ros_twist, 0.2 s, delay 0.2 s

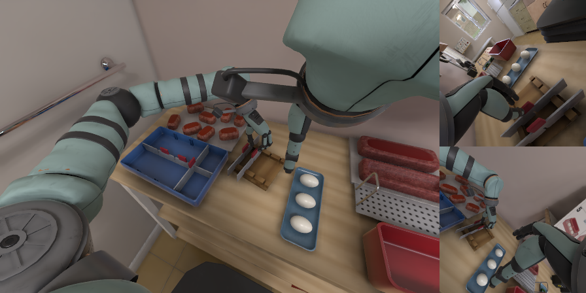R 343 22 302, 0 0 -100, 100 0 0, 81, tips 13 -10 103, 18 89 104, 3 90 105. L 503 112 90, -1 0 -100, 22 98 -1, 16, tips 12 -25 105, 17 -54 106, 3 -53 105. Base. Head 26 41. Camera 138 37 492, 59 33 -74, 43 -90 -6

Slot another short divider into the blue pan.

right_twist: {linear: {x: 0.000, y: 0.000, z: 0.000}, angular: {x: 0.00, y: 0.00, z: 0.00}}
right_gripper: {position: 0.081}
right_thumb: {thumb_x: 0.000, thumb_y: 0.000, thumb_z: 0.000}
right_index: {index_x: 0.000, index_y: 0.000, index_z: 0.000}
right_middle: {middle_x: 0.000, middle_y: 0.000, middle_z: 0.000}
left_twist: {linear: {x: 0.000, y: 0.000, z: 0.000}, angular: {x: 0.00, y: 0.00, z: 0.00}}
left_gripper: {position: 0.016}
left_thumb: {thumb_x: 0.000, thumb_y: 0.000, thumb_z: 0.000}
left_index: {index_x: 0.000, index_y: 0.000, index_z: 0.000}
left_middle: {middle_x: 0.000, middle_y: 0.000, middle_z: 0.000}
cmd_vel: {linear: {x: 0.000, y: 0.000}, angular: {z: 0.00}}
head: {pan: 0.00, tilt: 0.00}
